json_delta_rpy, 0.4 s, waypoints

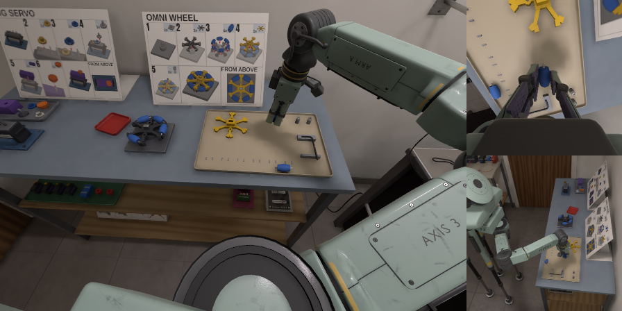R 716 -9 87, 9 13 -99, 99 -12 7, 20. Base. Camera 229 16 489, 60 13 -79, 21 -98 0

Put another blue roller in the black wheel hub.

{"arm": {"position": {"x": -55.4, "y": 142.2, "z": 10.6}, "rotation": {"roll": -0.3, "pitch": -3.2, "yaw": 18.6}, "grip": 0.10}, "base": {"forward": 0.0, "left": 0.1, "turn_left": 0.0}}
